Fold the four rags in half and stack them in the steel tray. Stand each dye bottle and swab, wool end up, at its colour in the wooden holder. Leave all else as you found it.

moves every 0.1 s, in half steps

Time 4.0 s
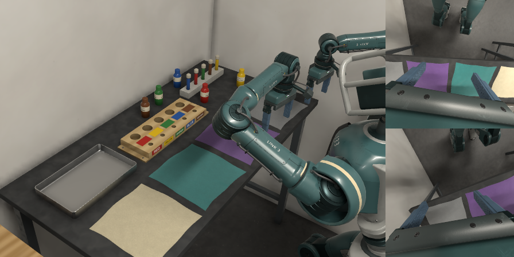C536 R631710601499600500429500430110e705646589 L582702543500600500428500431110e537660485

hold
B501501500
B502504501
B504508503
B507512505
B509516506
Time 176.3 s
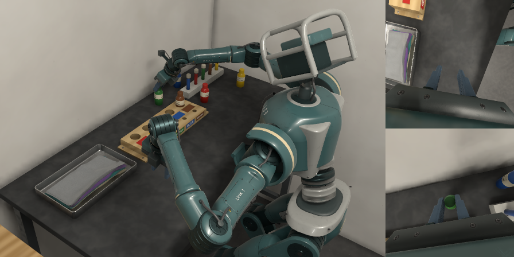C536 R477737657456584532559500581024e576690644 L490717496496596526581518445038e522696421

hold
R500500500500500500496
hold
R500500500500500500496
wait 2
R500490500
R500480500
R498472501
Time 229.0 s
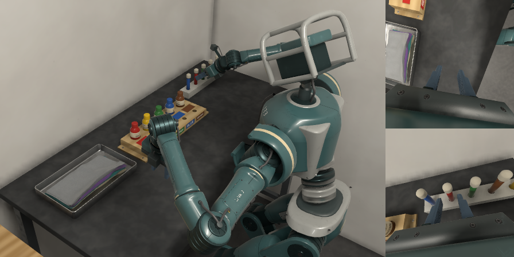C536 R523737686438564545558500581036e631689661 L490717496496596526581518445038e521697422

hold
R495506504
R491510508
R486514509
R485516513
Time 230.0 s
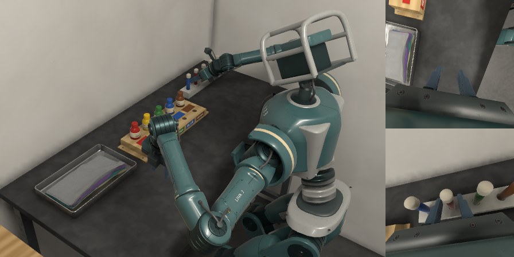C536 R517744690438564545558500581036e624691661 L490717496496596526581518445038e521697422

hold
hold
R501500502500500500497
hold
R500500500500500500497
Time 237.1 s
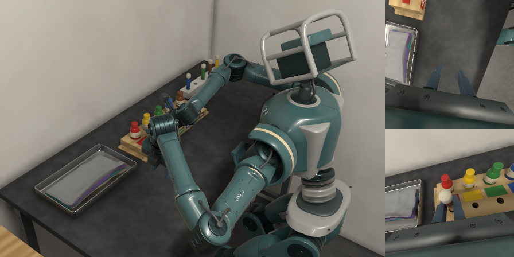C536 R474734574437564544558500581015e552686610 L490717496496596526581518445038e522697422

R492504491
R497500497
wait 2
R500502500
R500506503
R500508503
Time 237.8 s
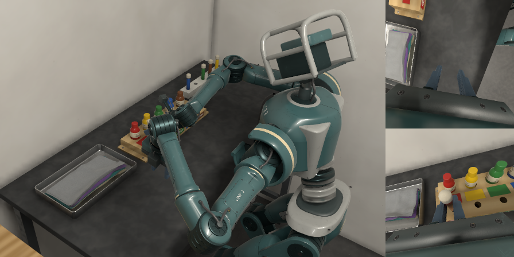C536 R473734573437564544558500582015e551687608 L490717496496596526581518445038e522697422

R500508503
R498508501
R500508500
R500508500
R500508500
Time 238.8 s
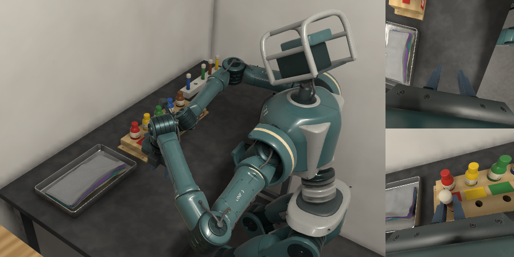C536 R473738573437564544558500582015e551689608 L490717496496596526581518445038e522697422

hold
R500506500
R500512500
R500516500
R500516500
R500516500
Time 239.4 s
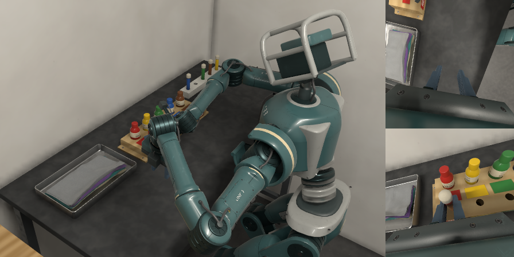C536 R473741573437564544558500582015e551691608 L490717496496596526581518445038e522697422

R500514500
hold
hold
hold
R500502500
R500506500
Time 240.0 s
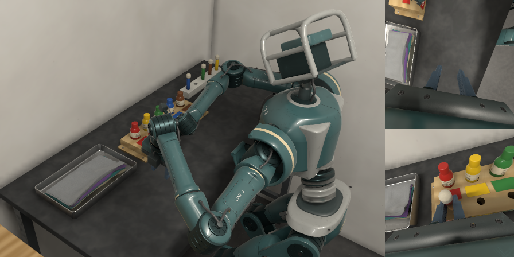C536 R473743573437564544558500582015e551692608 L490717496496596526581518445038e522697422

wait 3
R500502500
R500504500
R500504500
hold
hold
R500502500502500499521
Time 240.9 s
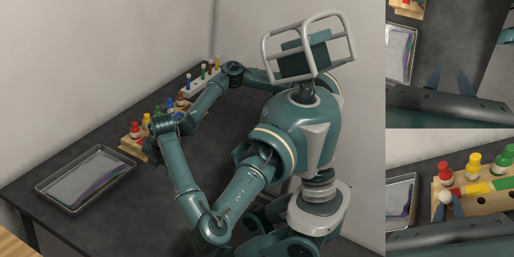C536 R473744573437564544558500581015e551693608 L490717496496596526581518445038e522697422

hold
R500498500
hold
hold
hold
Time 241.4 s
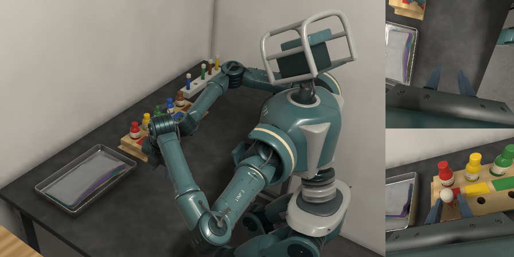C536 R473744573438564545558499582036e550693607 L490717496496596526581518445038e522697422

hold
hold
R508492494
R517484486
R523478484
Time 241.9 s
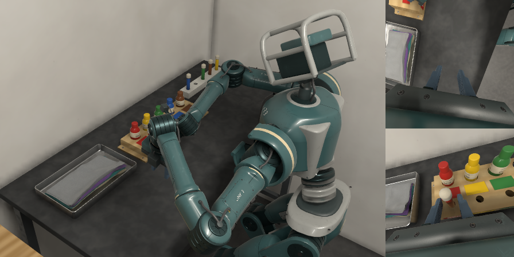C536 R475742572438564545558500581036e550691607 L490717496496596526581518445038e522697422

R526474484
R531470487
R538470492
R536476509
R532482528e517478536
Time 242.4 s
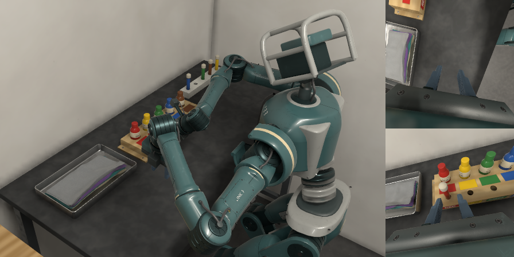C536 R484735570437564545558499582036e552687611 L490717496496596526581518445038e522697422

R533486548
R534490560
R535490573499502498500
R538492583
R540494589
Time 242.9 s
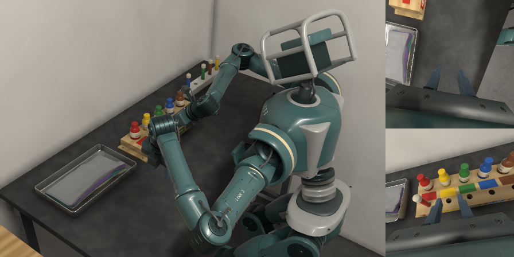C536 R493732588438564545558500581036e562683628 L490717496496596526581518445038e522697421

R542496590
R543498589e572492570
R545498588e577490564
R545498588e584494560
R543498586e587500555
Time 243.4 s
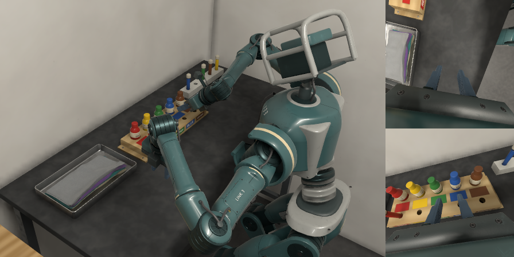C536 R505731613438564545558500581036e583681648 L490717496496596526581518445038e522697421

R542498588e591504549
R543498589e596504543
R545500588e596506534
R543500586e594508526
R542498588
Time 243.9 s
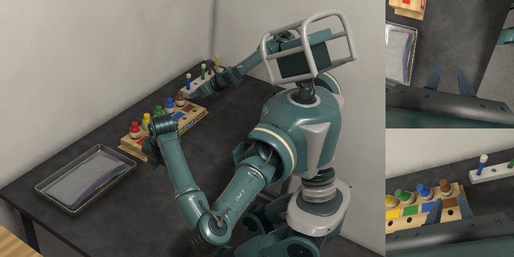C536 R517730637438564545558500581036e609683659 L490717496496596526581518445038e522697421

R542500588
R543500589
R543500589
R542500588
R542500588e570508491
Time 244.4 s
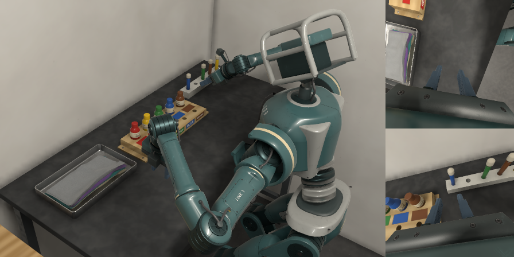C536 R529730662438564545558500581036e634688661 L490717496496596526581518445038e522697421

R542500588
R542498588
R540500589499500498500
R540500589
R543502586
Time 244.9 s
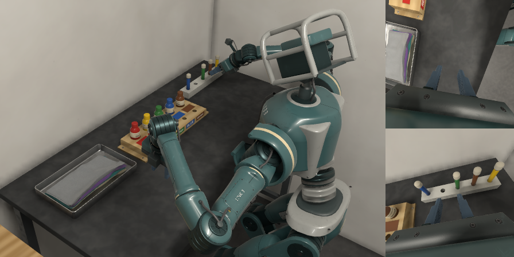C536 R540730687438565544558500581036e649691657 L490717496496596526581518445038e522697421

R546504584
R541504578
R536504571
R530506564
R522508557
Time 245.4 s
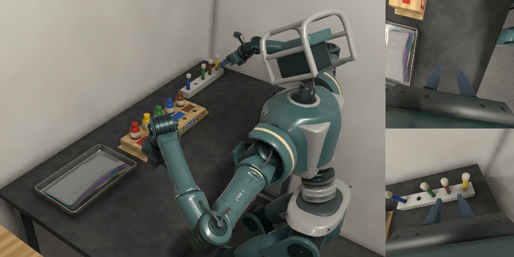C536 R550731706438564545558500581036e654693656 L490717496496596526581518445038e522697421

R511508548
R503508541
R498514535
R492520530e477492506
R489522527e474492509
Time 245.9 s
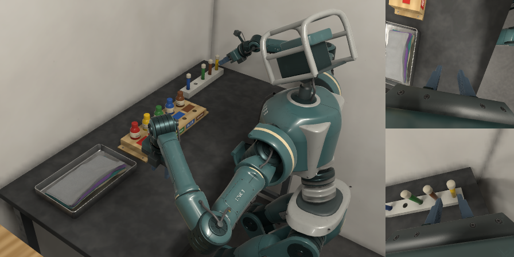C536 R551735719438564545558500581036e649692657 L490717496496596526581518445038e522697421

R488518523e474496509
R495512512
hold
hold
R500500500
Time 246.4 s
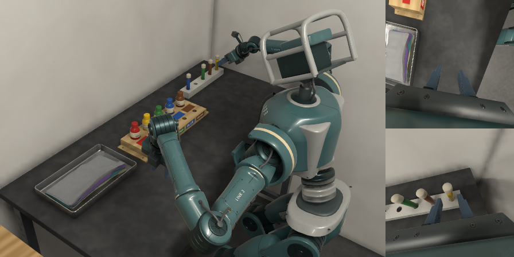C536 R549737723438564545558500581036e646692658 L490717496496596526581518445038e522697421

hold
R495504504
R491510508
R486516512
R485518513
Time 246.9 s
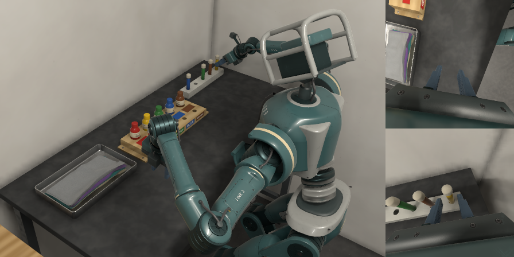C536 R547740725438564545559500581036e644692659 L490717496496596526581518445038e522697421

R483518514
R483518514
R486514512
R489510509
R494506505
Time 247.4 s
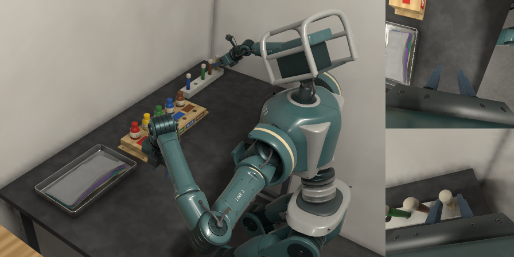C536 R543744728438564545558500581036e637693660 L490717496496596526581518445038e522697421

R498502501
hold
hold
R500500500500500500497
hold
R500500500500500500497
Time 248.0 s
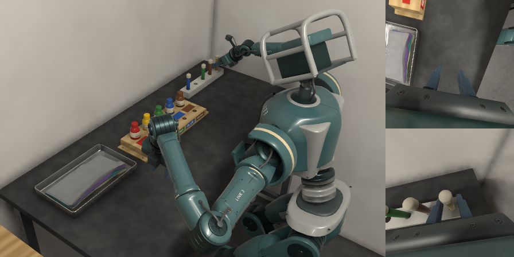C536 R543744728438564545559500581031e637693660 L490717496496596526581518445038e522697421

hold
R500500500500500500497
hold
R500500500500500500497
hold
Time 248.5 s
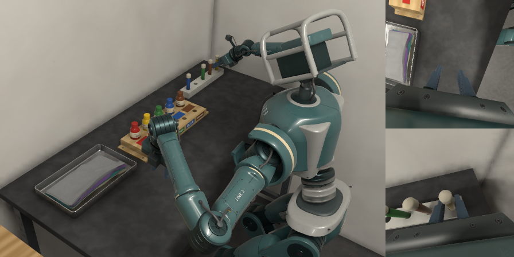C536 R543744728438564545559500581025e637693660 L490717496496596526581518445038e522697421

R500500500500500500497
hold
R500500500500500500497
hold
R500500500500500500497
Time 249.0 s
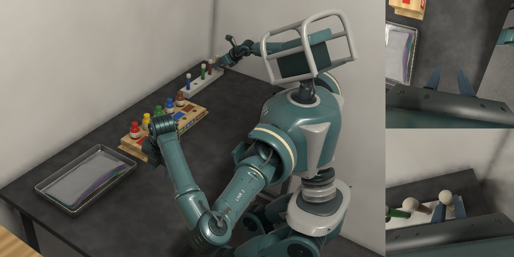C536 R543744728438564545559500581016e637693660 L490717496496596526581518445038e522697421

hold
R500500500500500500497
hold
R500500500500500500497
hold
R500500500500500500497
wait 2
R500494500
R500488500
R500482500
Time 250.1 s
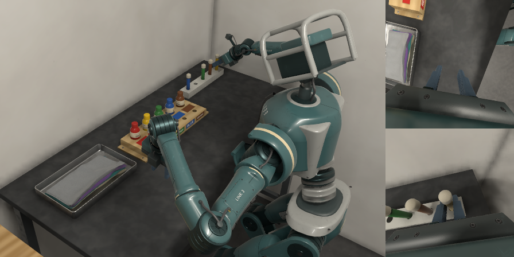C536 R543742728438564545559500581015e637692660 L490717496496596526581518445038e522697421

R500478500
R500474500
R500470500
R502470499
R505474496
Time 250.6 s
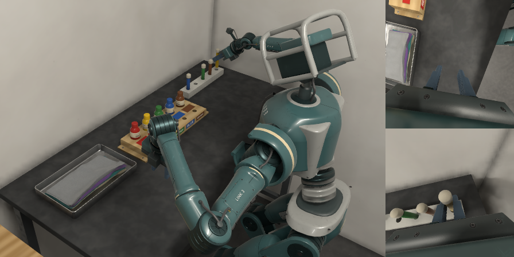C536 R544734727438564545559500581015e638691660 L490717496496596526581518445038e522697421

R512482490
R517486483
R524490475
R527492467
R523496462
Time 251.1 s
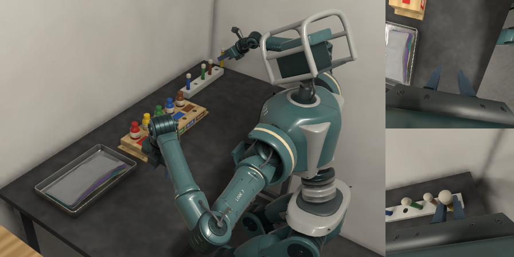C536 R549731722438564545559500581015e647691658 L490717496496596526581518445038e522697421

R515498462
R503498453
R493498441
R483498433
R477498428
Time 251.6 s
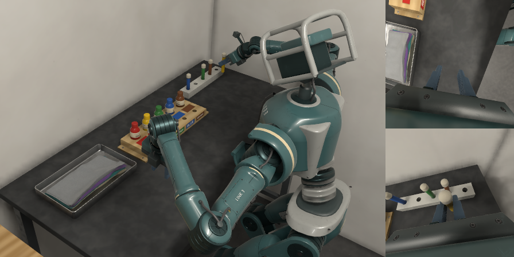C536 R548731705438564545558500581015e653692656 L490717496496596526581518445038e522697421

R474500425
R471500425
R470500426e485490504
R470502426e480486507
R467500426
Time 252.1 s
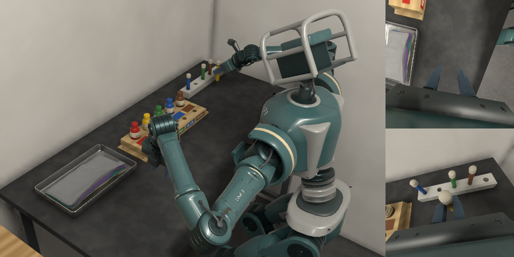C536 R541731684438564545559500581015e650691657 L490717496496596526581518445038e522697421

R464502426500500500500
R463502427
R463502427
R461500428
R461500428e441482510
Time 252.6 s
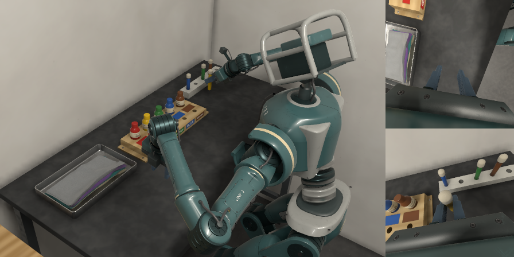C536 R532731666438564545559500581015e638688660 L490717496496596526581518445038e522697422

R460502427e434484508
R460500430e427484503
R460502430e425486500
R460498430e425486497
R460500430e420488491
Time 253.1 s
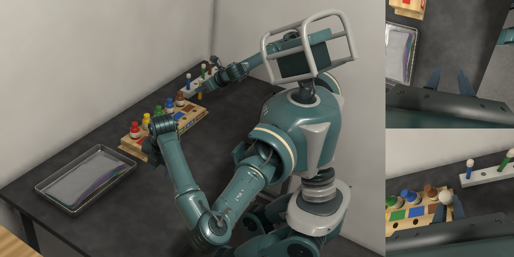C536 R519731644438564545558500581015e617684660 L490717497496596526581518445038e522697421

R460502430e419492487
R460502430e415494480
R457500429e417492475
R455500431e418494470
R456500432501498502500e421498464
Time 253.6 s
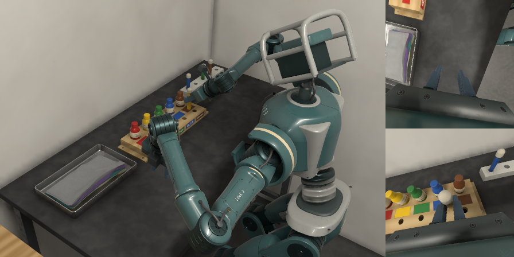C536 R508732624438565545558500581015e594682654 L490717496496596526581518445038e522697421

R456500435e427498462
R457500437e431496458
R457502439
R458502444
R461502447498500501500
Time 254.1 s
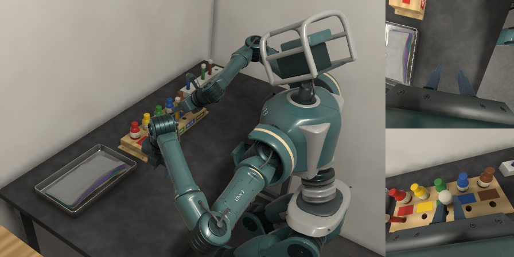C536 R496732607438564545558500581015e575682642 L490717496496596526581518445038e521697422

R465502451
R467504454
R470504457
R474502462
R476504468e473500468
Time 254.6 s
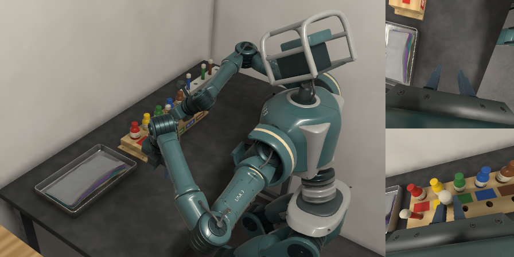C536 R488733595438564545558500581015e564684632 L490717496496596526581518445038e521697422

R478508471
R481510474
R485510476
R489508481
R494506490
